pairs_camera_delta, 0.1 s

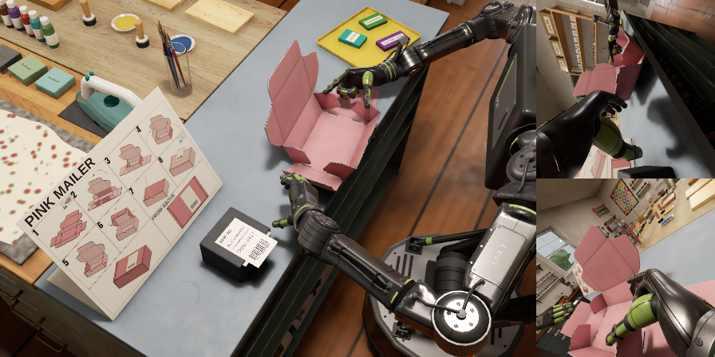R 210 -214 1454, -44 79 -43, -90 -34 28, 72, tips 16 -12 123, 18 106 124, 6 43 74, -10 40 66, -21 39 60. L 39 63 1250, -56 17 81, -38 82 -43, 80, tips 15 1 125, 21 -94 126, 4 -95 125, -13 -95 121, -27 -95 107. Base. Camera 1955, -1 -61 -79

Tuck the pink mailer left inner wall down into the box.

R: position x=+1 y=+4 z=+7 rotation rx=+0.0 ry=+1.2 rz=-0.7 grip=-1 thumb thumb_x=-6 thumb_y=+0 thumb_z=-1 index index_x=-9 index_y=-1 index_z=-1 middle middle_x=+0 middle_y=+0 middle_z=+0 ring ring_x=+0 ring_y=+0 ring_z=+0 little little_x=+1 little_y=-1 little_z=+0 | L: position x=+0 y=+0 z=+0 rotation rx=+0.0 ry=+0.1 rz=+0.0 grip=+1 index index_x=+0 index_y=+0 index_z=+0 middle middle_x=+0 middle_y=-1 middle_z=+0 ring ring_x=+0 ring_y=+0 ring_z=+0 little little_x=+0 little_y=-1 little_z=+0 | base forward=+0 left=+0 turn_left=+0.0
